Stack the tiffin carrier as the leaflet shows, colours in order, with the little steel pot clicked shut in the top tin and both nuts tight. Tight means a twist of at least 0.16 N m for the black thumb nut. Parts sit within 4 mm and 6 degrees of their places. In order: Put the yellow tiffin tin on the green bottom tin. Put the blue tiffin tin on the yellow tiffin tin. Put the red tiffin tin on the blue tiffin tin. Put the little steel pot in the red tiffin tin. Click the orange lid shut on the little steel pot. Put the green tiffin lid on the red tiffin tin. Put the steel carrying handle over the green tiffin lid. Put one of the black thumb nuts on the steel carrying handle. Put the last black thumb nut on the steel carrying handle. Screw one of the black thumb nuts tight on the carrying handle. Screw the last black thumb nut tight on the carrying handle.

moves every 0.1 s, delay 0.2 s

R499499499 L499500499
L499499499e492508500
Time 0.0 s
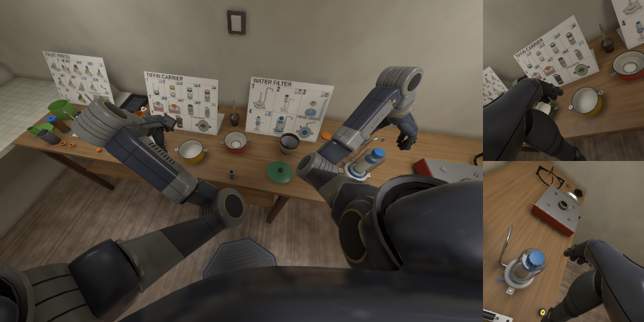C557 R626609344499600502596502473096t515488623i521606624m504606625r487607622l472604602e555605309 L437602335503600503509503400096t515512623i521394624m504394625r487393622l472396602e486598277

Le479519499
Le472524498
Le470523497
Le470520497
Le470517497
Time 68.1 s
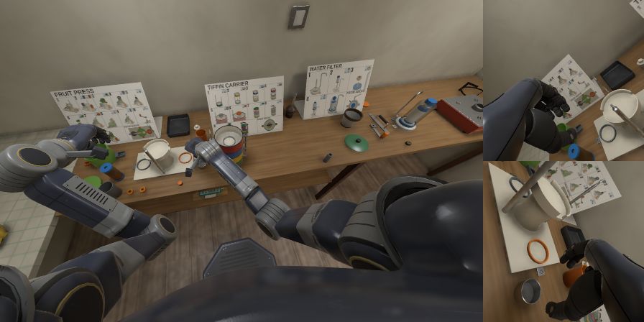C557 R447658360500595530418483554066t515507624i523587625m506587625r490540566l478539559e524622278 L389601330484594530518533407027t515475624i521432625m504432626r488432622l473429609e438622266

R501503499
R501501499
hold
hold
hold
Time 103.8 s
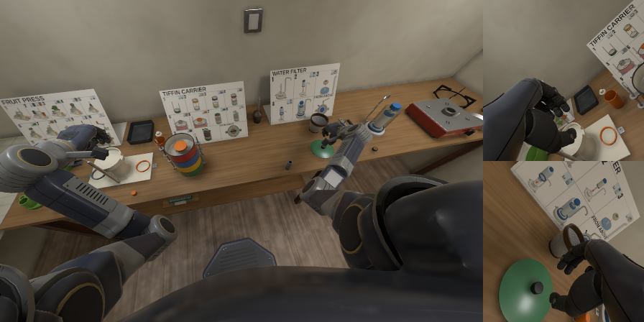C557 R613661386526595516481488597038t515520624i524573625m506573626r490540567l479539560e559617294 L389601329483594530518533407027t515475624i521432625m504432626r488432622l473429609e437622265

hold
hold
hold
hold
hold
R498499500
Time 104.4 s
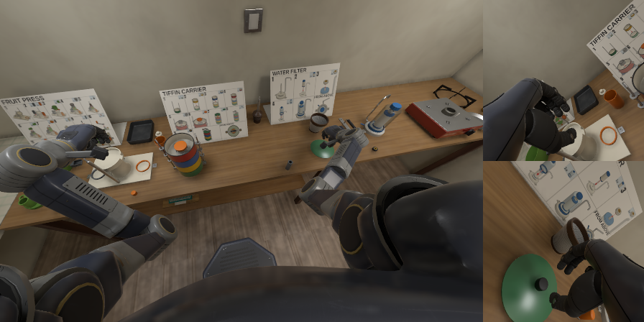C557 R613664386526595517482488598038t515520624i524573625m506573626r490540567l479539560e559618294 L389601330483594530518533407027t515475624i521432625m504432626r488432622l473429609e437622266

hold
hold
hold
R500508500
R500517501
R500520500
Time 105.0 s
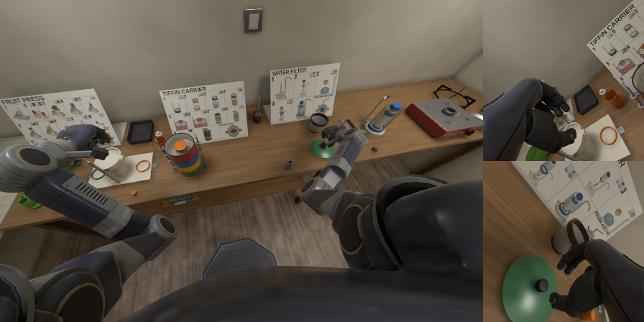C557 R613664387527595517482488598038t515520624i524573625m506573626r490540567l479539560e558618294 L389601330483594530518533407027t515475624i521432625m504432626r488432622l473429609e437622266

R500519500
R500516499
R500510499t500504500i500497500m500495499
R500505499t500512500i500489500m500487499
Ri500489500m500488500
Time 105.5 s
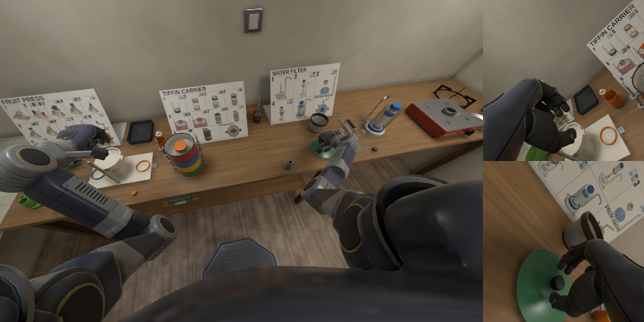C557 R613675387526595517482488598038t515521624i524573625m506573626r490540567l479539560e560617294 L389601329483594530518533407027t515475624i521432625m504432626r488432622l473429609e437622266

Rt501511500i500488500m500490500
Rt501498500i500495500m500501500
Rt501501499i500500499m500498499
R499501499t502510497i499497498m500495498r500500498l500500498
Rt502518495i499494498m500491497r500500497
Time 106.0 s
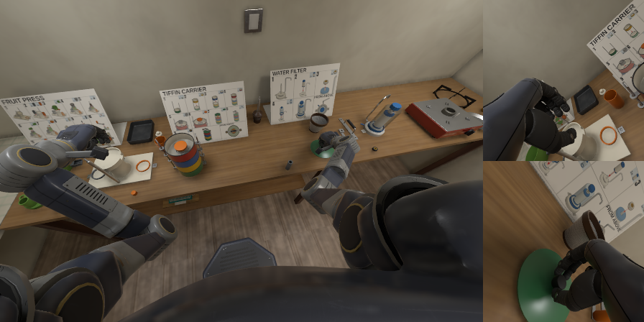C557 R613675387527595517482488598019t514528625i524561626m506563626r490540567l479539560e560617294 L389601330483594530518533407027t515475624i521432625m504432626r488432622l473429609e438622266

Rt503523493i498491497m499490496r500500497l501500497
Rt503521493r500500497
Rt503521493i498491497m499489495r500500497l501501497
R499498499r500500497
R499491499r500500497l500500498
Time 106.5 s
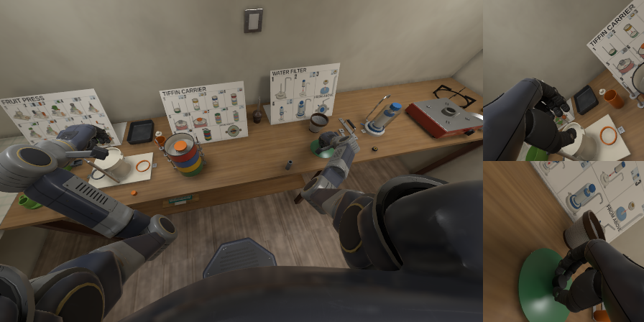C557 R613676387527595517482488598016t514531624i523561625m506561625r490540562l479539556e560617294 L389601330483594530518533407027t515475624i521432625m504432626r488432622l473429609e437622266

R499482499t503517495i499492498m500491497r500500497l500500498
R494473499500499499500t502514496i499493498m500492497l500500498
R486469497500498500500t501515496r500501498l500501498
R474470495500496500500t501517494i499491497m500491496r500501498l500501498
R462473493500493500500t501520494m500490496
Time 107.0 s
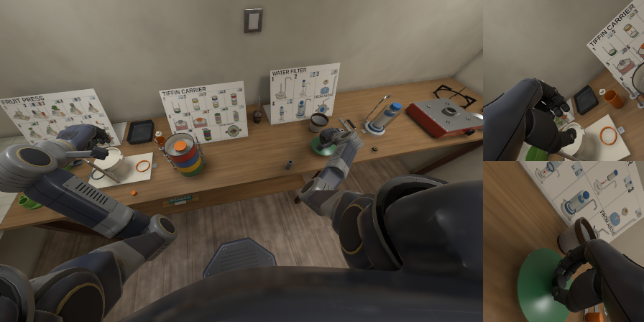C557 R610665387526595517480488597016t515530624i524561625m506561625r490540558l479540553e557619292 L389601329483594530518533407027t515475624i521432625m504432626r488432622l473429609e437622265

R456476492500492500500t501521493i498490497r500501499l500501499
R454477492500492500500
R453477492499492500500m500489495r499501499
R453477492499492500500
R453478491500492501500
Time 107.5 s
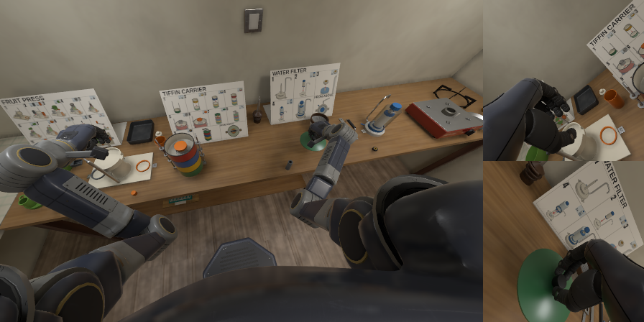C557 R589653384525595520468488594016t514531624i524561625m506561626r490541557l478541551e551623285 L389601330483594530518533407027t515475624i521432625m504432626r488432622l473429609e438622266

R453478492500492501500m499489495r500501499
R454477492500492500500
R454477492500492500500
R454478492499492501500
R453478492499492501500
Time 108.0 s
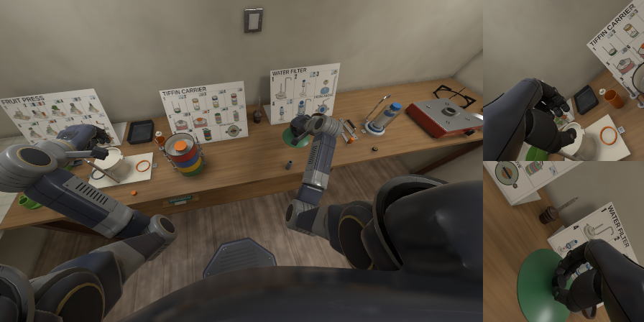C557 R562641380521595524454488588016t514531624i524561625m506561625r490542556l478542551e546625279 L389601330483594530518533407027t515475624i521432625m504432626r488432622l473429609e438622266

R453477492500492500500
R454477491500492500500
R454477491500492500500e489496507
R454477492500492501500
R454478492500492501500
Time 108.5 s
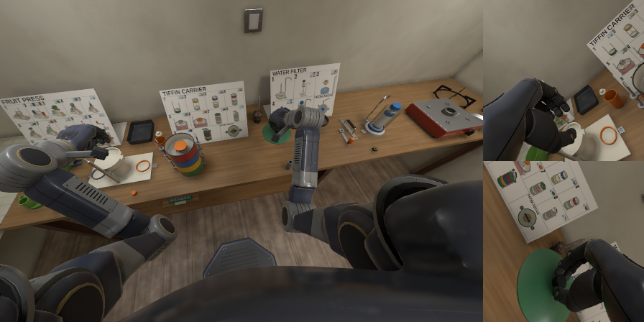C557 R536629376517595526441489580016t514531624i524561625m506561625r490543556l478542551e543625279 L389601330483594530518533407027t515475624i521432625m504432626r488432622l473429609e438622266

R454478492500492500500
R454477492500492500500
R455477491500492500500
R454478491500492500500
R454479492500492501500
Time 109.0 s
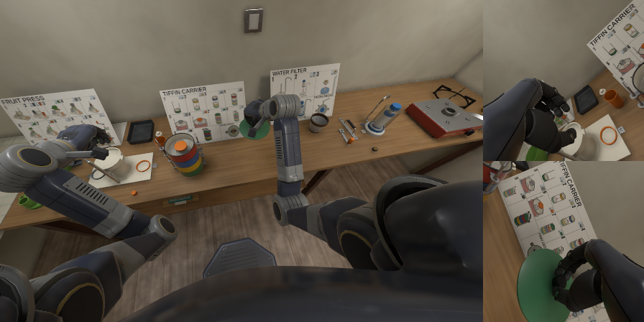C557 R510616372513595529430488570016t514531624i524561625m506561625r490543556l478542551e536622285 L389601330483594530518533407027t515475624i521432625m504432626r488432622l473429609e438622265

R453481492500492501500
R452484491500492500500
R451488490500492500500
R451492491500491501500
R451496491500491501500
